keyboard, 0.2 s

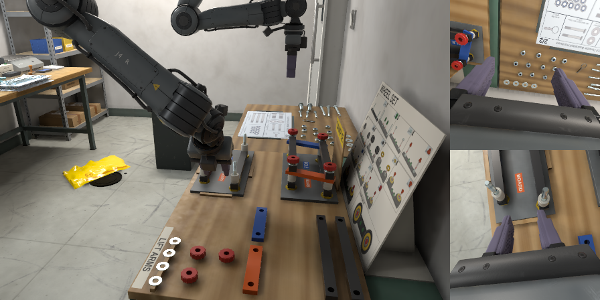R -24 380 801, 10 78 61, 99 0 -17, 40. L 227 217 1239, 0 100 0, 19 0 98, 94. Base. Camera 1267, 0 38 92, 100 1 0

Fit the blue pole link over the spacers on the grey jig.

R> d21 f7 s24 k8 j1
